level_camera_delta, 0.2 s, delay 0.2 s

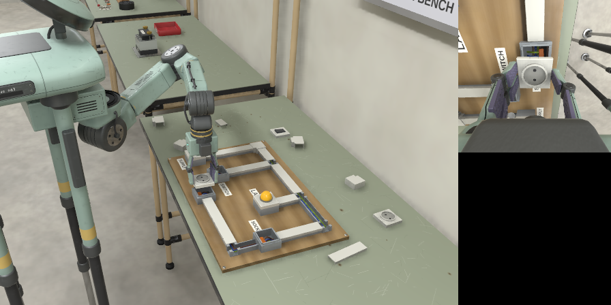R -80 800 1184, -1 100 0, -95 -1 -31, 57. Base. Camera 876, 0 52 86, 100 0 0

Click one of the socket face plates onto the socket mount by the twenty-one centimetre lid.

R505511480499496499490 B500500500
